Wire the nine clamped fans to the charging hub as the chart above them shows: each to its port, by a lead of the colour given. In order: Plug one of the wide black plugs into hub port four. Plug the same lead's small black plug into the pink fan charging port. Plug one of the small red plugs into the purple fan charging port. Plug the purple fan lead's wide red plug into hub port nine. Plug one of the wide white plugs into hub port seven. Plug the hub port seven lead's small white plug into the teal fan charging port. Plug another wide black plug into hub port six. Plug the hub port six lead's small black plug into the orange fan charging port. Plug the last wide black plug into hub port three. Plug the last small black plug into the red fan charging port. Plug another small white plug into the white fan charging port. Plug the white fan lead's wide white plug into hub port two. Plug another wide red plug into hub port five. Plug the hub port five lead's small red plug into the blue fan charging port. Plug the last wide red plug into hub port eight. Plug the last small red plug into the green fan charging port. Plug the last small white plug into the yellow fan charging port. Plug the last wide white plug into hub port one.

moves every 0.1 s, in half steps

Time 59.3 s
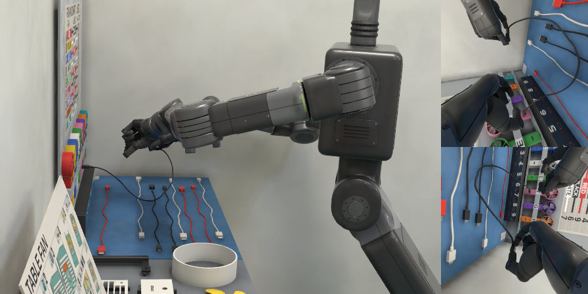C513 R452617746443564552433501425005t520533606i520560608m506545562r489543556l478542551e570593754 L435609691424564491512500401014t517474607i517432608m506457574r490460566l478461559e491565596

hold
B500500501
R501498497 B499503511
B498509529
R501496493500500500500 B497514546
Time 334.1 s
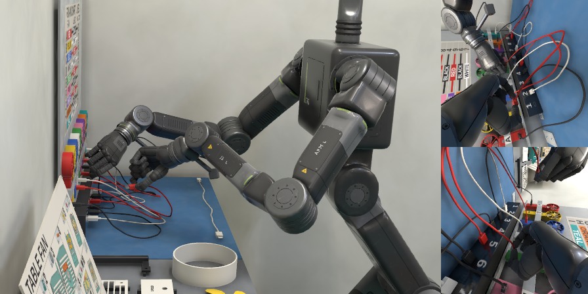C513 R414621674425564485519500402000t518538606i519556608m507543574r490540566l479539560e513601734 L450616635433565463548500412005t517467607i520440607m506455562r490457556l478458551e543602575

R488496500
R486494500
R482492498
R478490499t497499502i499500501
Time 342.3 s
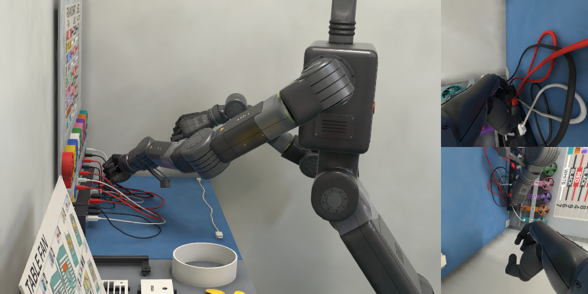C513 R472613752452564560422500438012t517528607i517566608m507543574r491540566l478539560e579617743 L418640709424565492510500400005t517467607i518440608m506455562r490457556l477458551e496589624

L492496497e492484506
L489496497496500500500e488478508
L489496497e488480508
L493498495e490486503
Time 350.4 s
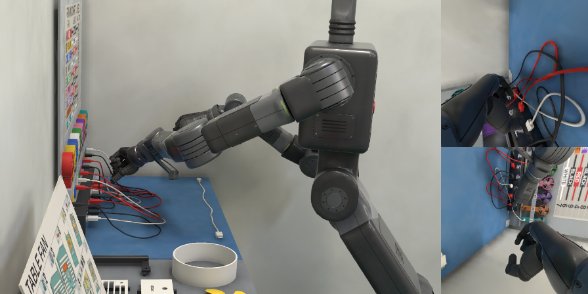C513 R472613752452564560422500438012t517528607i517566608m507543574r491540566l478539560e579617743 L425633709424564490511497401015t517474607i517430608m507456575r490459566l479461560e490582618

L555426485504492500500i500502500
L557422484500490500500
L554426483500490500500
L543438487
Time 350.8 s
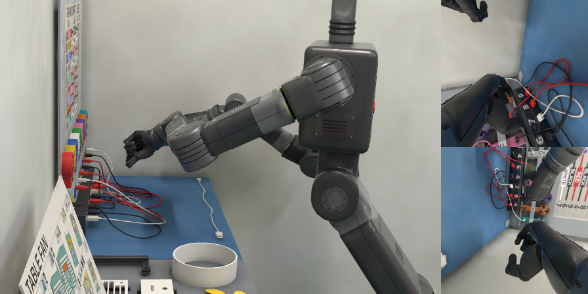C513 R472613752452564560422500438012t517528607i517566608m507543574r491540566l478539560e579617743 L436619706424564487516500401014t517473607i517432608m507456575r490459566l479461560e488581611

L529458490500496500500
L515478495
L507490496
hold
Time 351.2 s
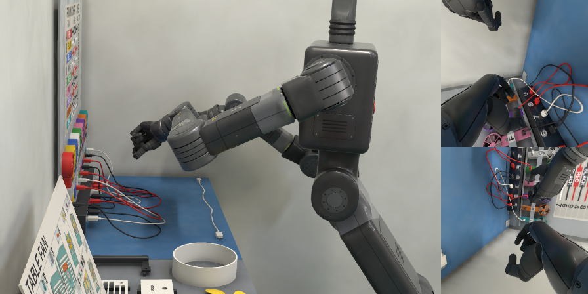C513 R472613752452564560422500438012t517528607i517566608m507543574r491540566l478539560e580617743 L439613705425564486518500402014t517473607i517432608m507456575r490459566l479461560e488581610

L501498497500498500500
hold
hold
B499500503
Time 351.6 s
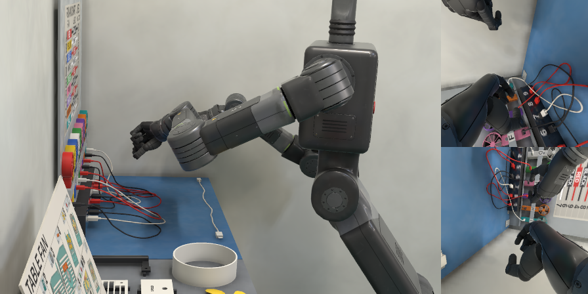C513 R472613752452564560422500438012t517528607i517566608m507543574r491540566l478539560e579617743 L439613705425564485519500402014t517473607i517432608m507456575r490459566l479461560e488581610

B497499511
B493497524
B489496537
B485495548
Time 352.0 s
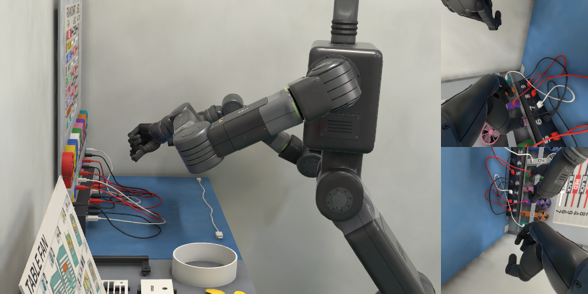C513 R468613746448564557426500433012t517528607i517566608m507543574r491540566l478539560e577617744 L439614697426564481525500403014t517473607i517432608m507456575r490459566l479461560e494581606

B482494558
B480493567
B479492573
B477491577
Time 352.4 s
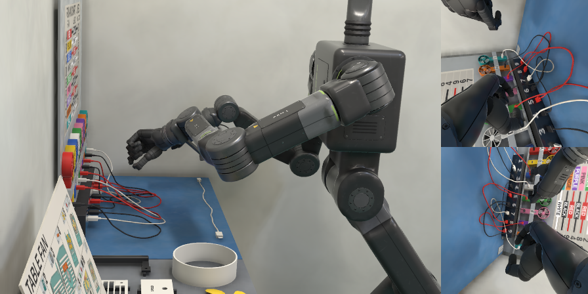C513 R463613729440564548438500422012t517528607i517566608m507543574r491540566l478539560e569617744 L442613676430564469540500408014t517473607i517432608m507456575r490459566l479461560e513581593

L500498500 B477491578
B477491579
B478491577
B479492570
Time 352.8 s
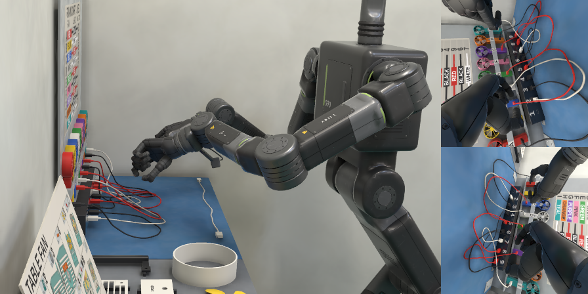C513 R459613701430564531460500408012t517528607i517566608m507543574r491540566l478539560e559617743 L453613644440564452562500422014t517473607i517432608m507456575r490459566l479461560e540581583

B481493563
B484494555
B487495545
B490497533
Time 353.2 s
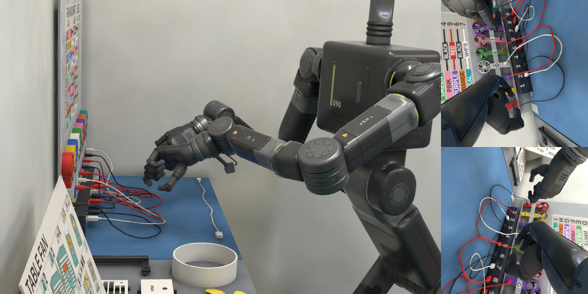C513 R461613683426564518476500403012t517528607i517566608m507543574r491540566l478539560e552617741 L464613626449564443575500433014t517473607i517432608m507456575r490459566l479461560e560581580

B494498520
hold
hold
R501500504500502500500 L502500498500498500500 B500500500
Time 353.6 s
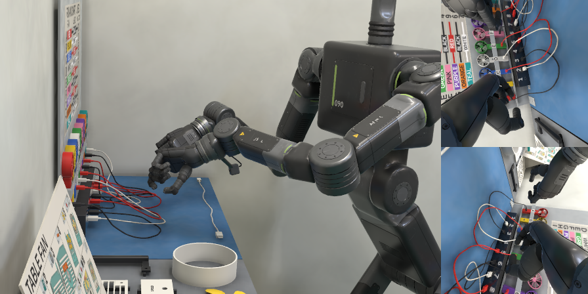C513 R462613679425564516479500402012t517528607i517566608m507543574r491540566l478539560e551617740 L467613622451564441577500436014t517473607i517432608m507456575r490459566l479461560e564581580

R514506540500516500500 L523506507500488500500
R528510578500530500500 L545510518502478500500
R539514603500540500500 L558514527502472500500
R539514609502544500500 L560516526500468500500
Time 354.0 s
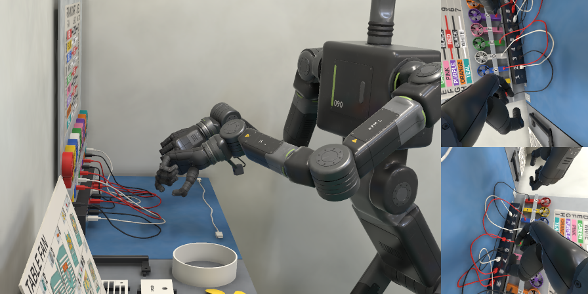C513 R466615692429565527464500407012t517528607i517566608m507543574r491540566l478539560e560618743 L473615625458565436584501445014t517473607i517432608m507456575r490459566l479461560e565585583

R537516609502544500500e588506499 L558518525498468500500
R534516606502542500500 L556516525498468500500
R534518606500544500500 L556518523500468500500
R536518606502544500500e566488519 L556518523500468500500
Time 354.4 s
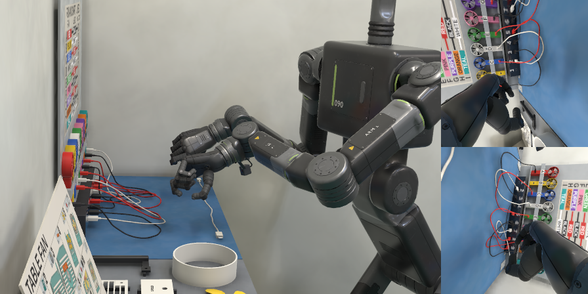C513 R473619714439565546439500421012t517528607i517566608m507543574r491540566l478539560e577618744 L485619629473565429594500465014t517473607i517432608m507456575r490459566l479461560e566591591

R536518606502544500500e559486521 L556518523500468500500e495516540
R535516608502542500500e551480528 L556518523498468500500e486500536
R534516606500542500500e549482521 L554518522498468500500e487502538
R534516604502542500500e541478528 L553518522500470498500
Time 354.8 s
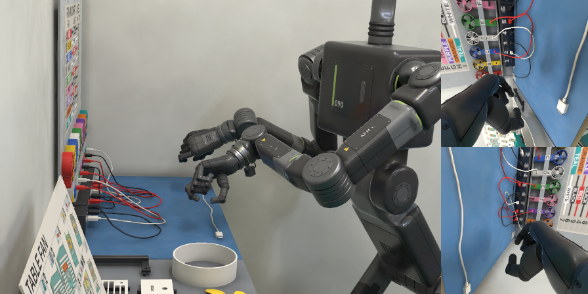C513 R480622736455565561419500441012t517528607i517566608m507543574r491540566l478539560e588615749 L497623634488564424599501485014t517473607i517432608m507456575r490459566l479461560e565593598

R531522599502542500500e534482522 L547526519500470498500
R528528594502542498500e528490504 L540534513500468498500
R520542574500540498500e515496495 L526546504500468500500
R513556554500538500500e502498500 L513554495500472500500
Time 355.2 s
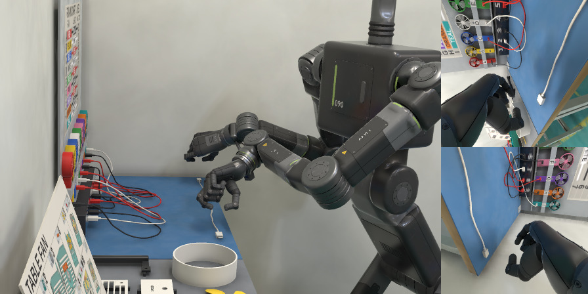C513 R487628754474565572406500466012t517528607i517566608m507543574r491540566l478539560e593612751 L505629637505565424600500506014t517473607i517432608m507456575r490459566l479461560e566598607

R504554529502530500500e492500507 L505548489500480500500
R499542514502520500500e490504500 L502536492500486500500
R499522504e493504494 L499518494500492500500
hold
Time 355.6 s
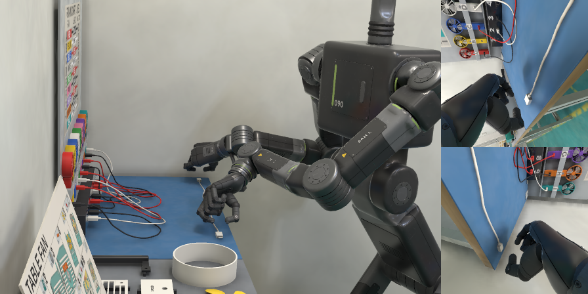C513 R488637759484564575402500480012t517528607i517566608m507543574r491540566l478539560e592613751 L506637636513564425599500517014t517473607i517432608m507456575r490459566l479461560e568600611

hold
R498498498500500500500
R498498498
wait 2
R498498498 L497500497
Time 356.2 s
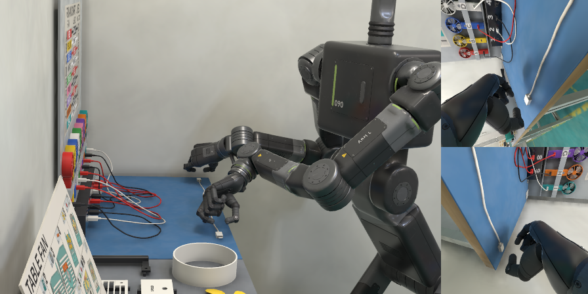C513 R488637759485564575402500480012t517528607i517566608m507543574r491540566l478539560e592613751 L506637636513564425598500517014t517473607i517432608m507456575r490459566l479461560e568600611

R497498497
hold
hold
hold
R500516498500508500500e493500503 L500518498500504500500
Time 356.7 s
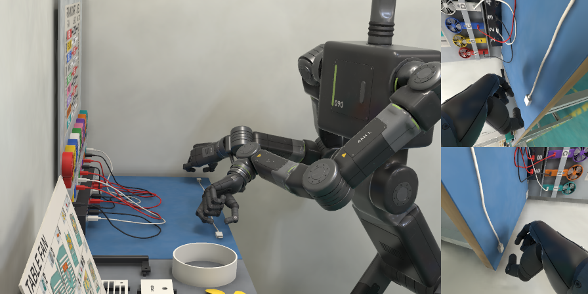C513 R487637759485564575402500480012t517528607i517566608m507543574r491540566l478539560e592613751 L506637636513564425598500517014t517473607i517432608m507456575r490459566l479461560e568600611

R502534500500514498500e487502503 L500534498502506500500
R502540500500514498500e488504499 L503540497500506500500
R500530500500508500500 L501532496500504500500
R500522498 L500524498
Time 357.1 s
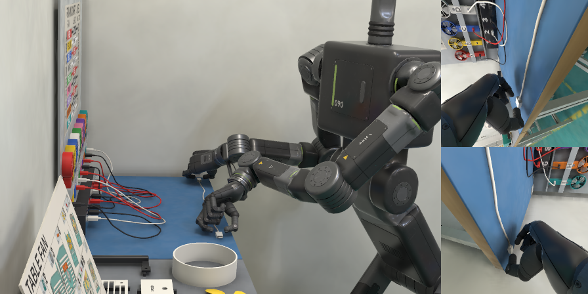C513 R488643760491564576401501487012t517528607i517566608m507543574r491540566l478539560e590614750 L506643636511564424599500514014t517473607i517432608m507456575r490459566l479461560e569601611

R500516498 L500518498
R500512498 L500512498
R500510498 L500512498t501500500
R500512498i500498499
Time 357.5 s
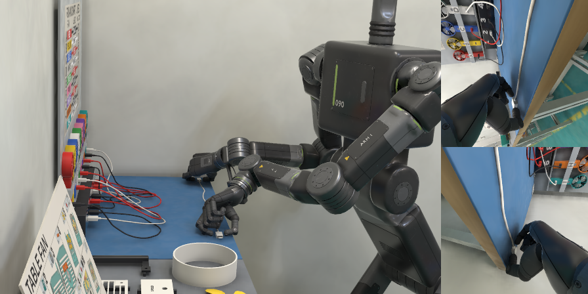C513 R488645760490564576401499488012t516528606i517566608m507543574r491540566l478539560e590614750 L506645636510564424599501514014t516473606i517432608m507456575r490459566l479461560e570602612

Rt501503499i501495499m500500498r499501498l501500498
Rt501505498i501493498m500500497r500500497
Ri501494498m500500497r500500497l501501497
Rt501502500i501496499m500500497r500500497 Lt502501501
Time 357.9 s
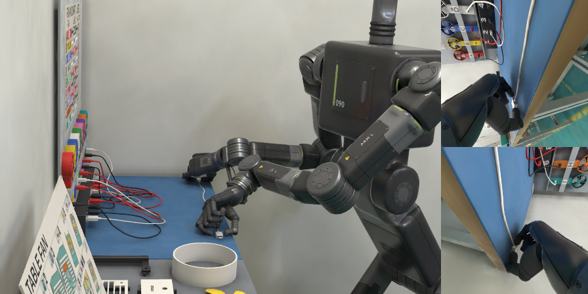C513 R487645760490564576401499488006t517532604i518564607m507544572r490540563l479539557e590614750 L506645636510565424599501514014t516473606i517432607m507456575r490459566l479461560e570602612

Rt501496502i500502501m500500502r500500502l500500502
Rt500495502m500500504r500501503l500500502 Lt503501501
Rt500500502i500498502r500500504l500499503 Lt502497501i500504501
Rt500502501i500496501 Lt502496500i501505500
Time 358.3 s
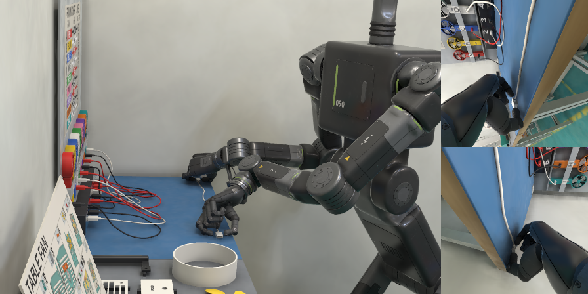C513 R487645760490564576401499488008t517531605i518565607m507543574r490540565l479539558e590614750 L506645636510565424599501514014t516474606i517433607m507456575r490459566l479461560e570602612

Rt501503501
Rt501504500i501495500 Li501506500
Lt501497500
Ri501495500
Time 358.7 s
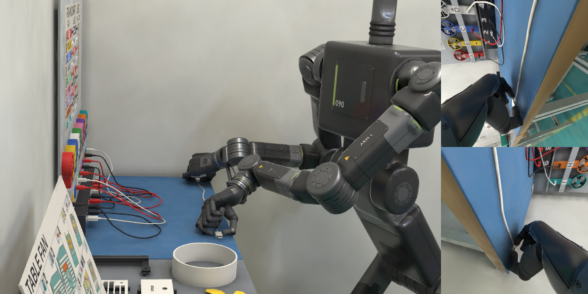C513 R487645759490564576401499488004t517534606i518563608m507543574r490540566l479539560e590614750 L505645636509565424599502514009t517470606i517435608m507456575r490459566l479461560e570602612

Li501506500
Rt501502500i501495500 Lt501498500
Ri501495500 Lt501498500
Rt501498500 Lt501497500i501506499
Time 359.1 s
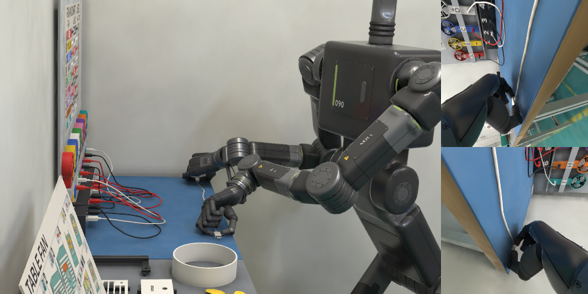C513 R487645759490564576401498488002t517536606i518562608m507543574r490540566l479539560e590614750 L505645636509565424599502514007t517468606i517435609m507456575r490459566l479461560e570602612

Rt501503498i501494497m500500499r500500499l500501499
Rt502512493i503486492m500500497r500500497l500500498
Rt503520487i504479486l501500497 Lt500498500
Ri504479487m500500497r500500497l501500497 Lt500503500i501507499
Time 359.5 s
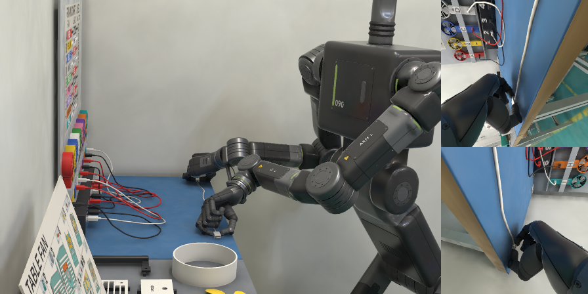C513 R487645760490564576401499488000t517537605i519561607m507543572r490540564l479539558e590614750 L505645636509565424599502514005t517466606i517435609m507456575r490459566l479461560e570602612

Rt503519488i504479487m500500497r500500497 Li501504499
Rm500500497r500500497l500500497 Lt501496498i502508496m500500499r500500499l500500499
Rm500500497r500500497 Lt502485493i503516491m500500497r500500497l500500497
Rm500500497r500500497l500501498 Lt503478488i505523486l501500497
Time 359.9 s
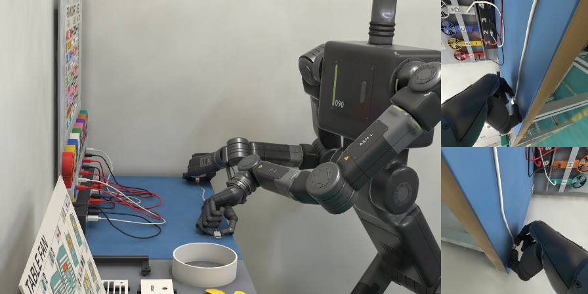C513 R487645760490564576401499488000t517537605i518561607m507544568r491540560l479539554e590614750 L505645636509565424599502514004t517466605i518437607m507456573r490459564l478461559e570602612

Rm500500497r499501497l500501498 Lm500500497r500500497
Lm500500497r500500497l501499497
Rm500500497l500501498 Lm500500497
Lm500500497r500500497l500500498
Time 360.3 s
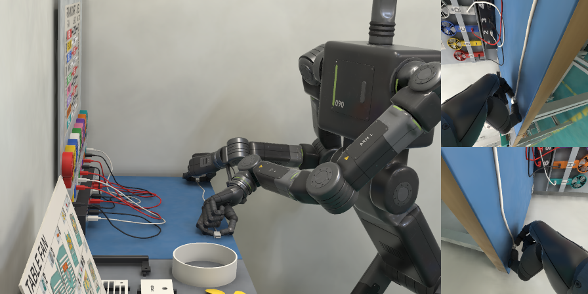C513 R487645760490564576401499488000t517537605i518561607m507544565r490541557l478540552e590614750 L505645636509565424599502514003t517465605i518437608m507456569r490459561l479460555e570602612

Rm500501498r500501499l500501499 Lm500500497r500499497l500500498
hold
Lm500500497r500499498l500499498
Rr500502499
Lm500500497r500499498
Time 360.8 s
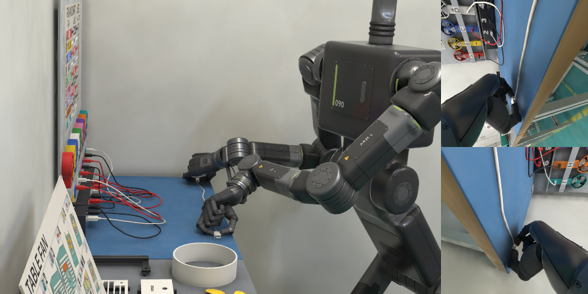C513 R487645760490564576401499488001t517537605i518561607m507545563r490542556l478541551e590614750 L505645636509565424599502514003t517465605i518437608m507456565r490458557l478459552e570602612

Lm500499498l500499499
R504502499 L505502497
R504488499 L505490497
R505470495 L502470498
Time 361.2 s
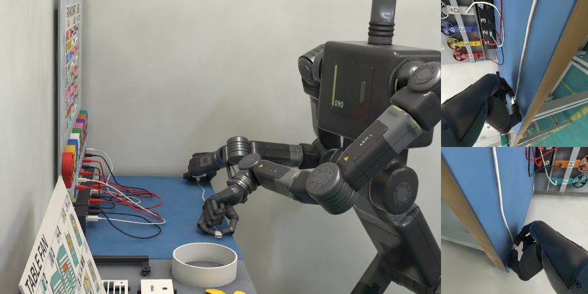C513 R488644760491565576401500488001t518537606i518561608m507545563r490543556l478541551e590614750 L506644636510565424599500514004t518465606i518437608m507455563r490458556l478458551e570602611

R504448491500498498500t503519487 L500450502500502498500t503480487r499499500
R502432480502490498500t502515490i503483490m500501499l500501499 L498434508500510500500t502484490i504518489m500500499r499499499l500499499
R501422469502480500500t501511493i502487493m500501498r500501498 L499424512500518500500t501489493i503514492m500499498
R495426450500472500500t501508495i501490495r500501499 L495428511500522500500t500492495i502511494r500499499
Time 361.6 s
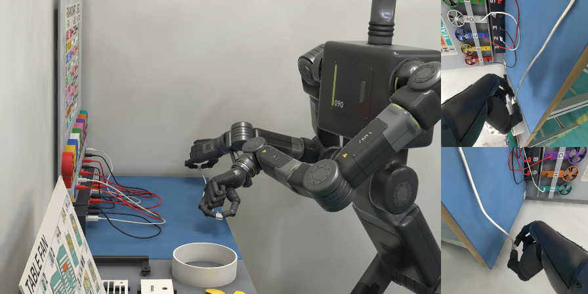C513 R488631755484564575402500479001t518536606i518560608m507545561r490544555l478542550e589613753 L505631638504565424600500506004t518465606i518438608m507454562r490457555l478457550e568599608

R488440432500466500500m499500500 L494444507500522500500e483478474
R474460414500462500500t501510494i502489494m500500501 L493466496500518500500t501490494m500500501
R465476400500462500500t501508495i502491495 L490482488500514500500t501491495i502510495
R458486392500462500500r500500501 L490492481500510498500r500500501
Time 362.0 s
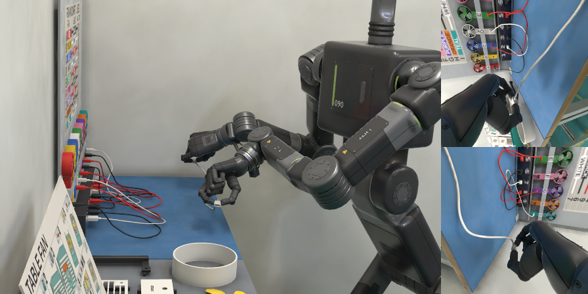C513 R482624738467564569410500456002t518536605i518560608m507546562r490544555l478542550e584612756 L504625638495565424600501494005t518466606i518438608m507454562r490456555l478457550e566596603

R457490390500464500500e435510496 L491496477500506498500t500491495
R456490394500464500500t501510494i502489494 L490494479500506500500
R456490392498462500500t501513493i502487493 L490494479500508500500
R458488394498462500500t502515491i503485491l501499501 L490494479500508500500
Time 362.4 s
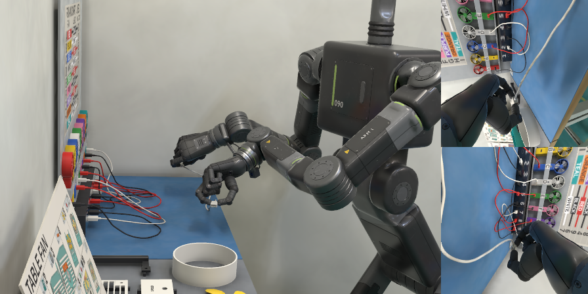C513 R473622717451564559424500435002t517536605i518560608m507546562r490544556l478542550e570614754 L502624634492565424599500489005t518466606i518438608m507454562r490456556l478457550e566595599

R460488393498462500500t503517489i504483489 L492496480500508500500
R458488392500462500500t503519487i504481487 L493496478500506500500
R458490392500462500500t503521486i505480486 L492496480500508500500
R458490392498462500500 L492494480500508500500
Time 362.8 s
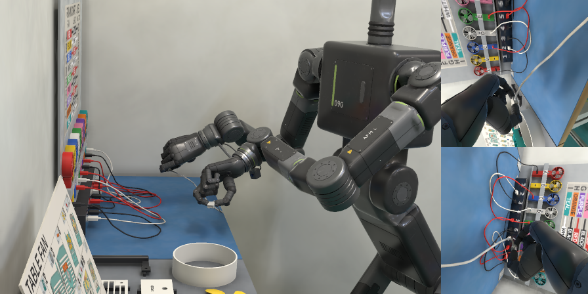C513 R464620696438564545442501419002t518536606i518560608m507546562r490544556l478541551e556615750 L500623630488564424599500484005t518466606i518438608m507454562r490456556l478457550e567594594

R458488392498462500500t503522486i505479486 L492494480502508500500
R458486392498462500500i505479486 L493494478502506500500
R458488394498464500500 L492494480500506500500
R458488392498462500500 L492494480500508500500
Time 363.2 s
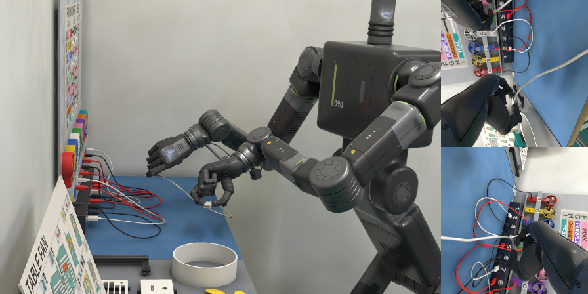C513 R456618675429565528463501407001t518536606i518560608m507546562r490544556l478541551e542613743 L498622626485565425598500480005t518466606i518438608m507454562r490456556l478457550e568593590

R460488393498462500500 L492494480500508500500
R460488393498462502500 L492494480500508502500
R460488393498462502500 L494494480500508502500
R458488392498462500500 L494494480500508500500
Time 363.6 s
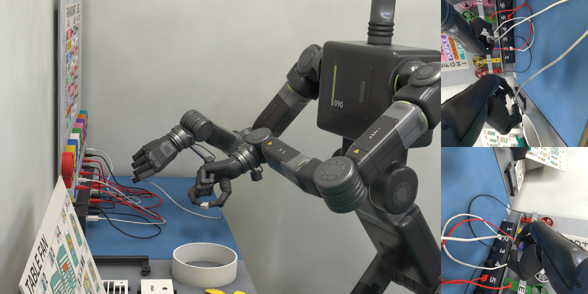C513 R447617653424564510488501401001t519536606i518560608m507546562r490544556l478541551e528609734 L496622623480564426597500474005t518466606i518438608m507454562r490456556l478457550e569592585

R458486392498462500500 L494494480500508500500
R458488394498462500500e440462440 L492494480500506500500
R457490398498464500500 L494492480500508500500
R450500413498470500500 L494492480502508500500
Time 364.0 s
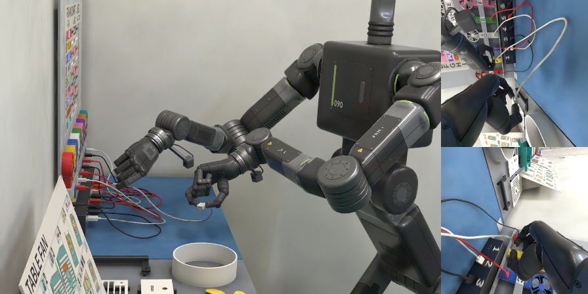C513 R438615633424565491512501401001t519536606i518560608m507546562r490544556l478541551e516601723 L494621619477564427595500469005t518466606i518438608m507454562r490456556l478457550e571590581

R441510434498478500500 L494492480502508500500
R435520459498488500500 L494494482500506500500
R435522478 L494494482500506500500e503486478
R447520488 L495494485500506500500
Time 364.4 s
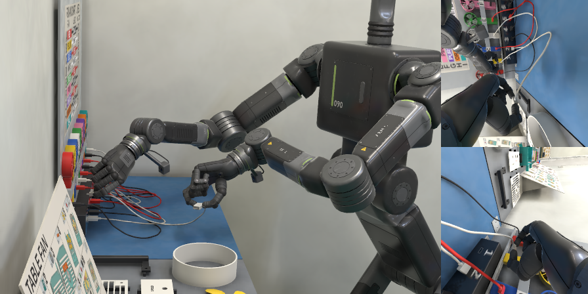C513 R425619625425565486519500402001t519536606i518560608m507546562r490544556l478541551e508593712 L492620615473565429594500465005t518466606i518438608m507454562r490456556l478457550e572588577

R466510495 L499496487
R484502497t502521485 L501496494500504502500
R496498499500500502500t501517488i504482489r499500499l500501499 L502498498
Rt500513492i503486492m500500499r499500498
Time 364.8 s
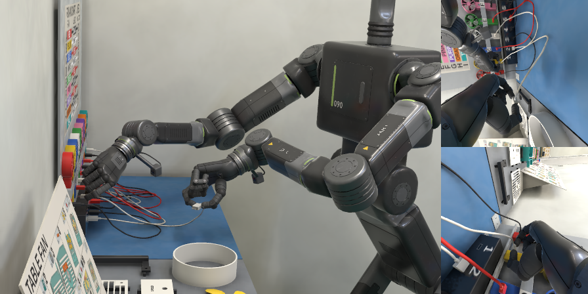C513 R422620624425565485519500402001t518536606i518560608m507546562r490544556l478542550e506590709 L492620614471565429593500463005t518466606i518438608m507454562r490456556l478457550e573587575

Rt499510494i502489494
hold
Rm500500501r500500501
hold
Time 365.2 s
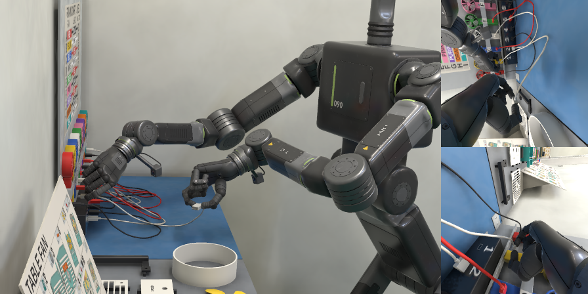C513 R422620624425564485519500402001t516536606i518560608m507546562r490544555l478542550e506590709 L492620614472565429593500463005t518466606i518438608m507454562r490456556l478457550e573587575

R504498501 L504496501
R506498501 L506496501
hold
hold
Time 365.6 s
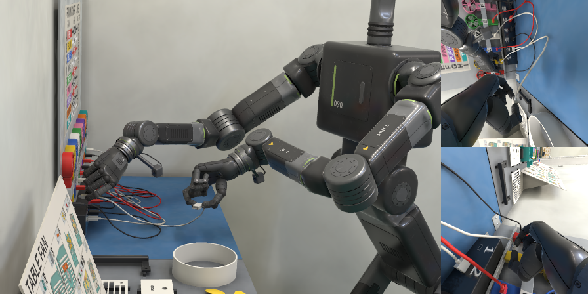C513 R422620624425564485519500402002t516536606i518560608m507546562r490544556l478542550e506591709 L492619615471565429593500463005t518466606i518438608m507454562r490456556l478457550e573587575

hold
R496496501
R489496502502498500500
R485496501
R490496500
